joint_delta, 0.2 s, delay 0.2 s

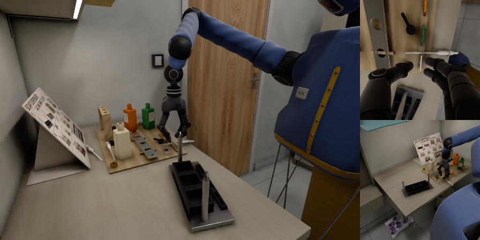R joints 124 36 -124 123 -65 16 -26, 640 -177 72, 0 1 -100, -95 -31 0, 25, tips 0 -28 176, 15 20 177, -15 20 177. Torso joints 559. Base. Camera 752 592 401, -17 -93 -31, -98 18 0

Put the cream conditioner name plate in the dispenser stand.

R499500501500499499502488t500503501i500503501m500503501 B500500500
